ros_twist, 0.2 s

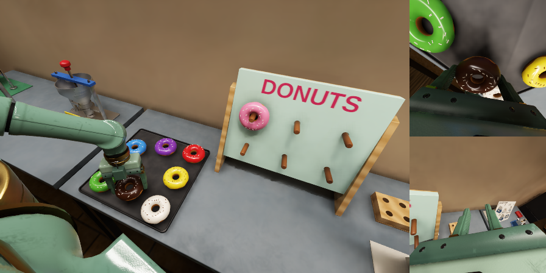R 569 -183 483, 83 -44 -35, -11 -73 68, 34. L 266 450 47, -13 -14 -98, 71 -70 1, 90. Base. Head 35 44. Camera 122 47 612, 59 41 -69, 57 -82 0

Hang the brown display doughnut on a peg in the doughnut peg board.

right_twist: {linear: {x: 0.000, y: 0.000, z: 0.000}, angular: {x: 0.00, y: 0.00, z: 0.00}}
right_gripper: {position: 0.034}
left_twist: {linear: {x: 0.109, y: -0.115, z: 0.111}, angular: {x: 0.21, y: -0.39, z: -0.16}}
left_gripper: {position: 0.083}
cmd_vel: {linear: {x: 0.000, y: 0.000}, angular: {z: 0.00}}
head: {pan: 0.00, tilt: 0.00}
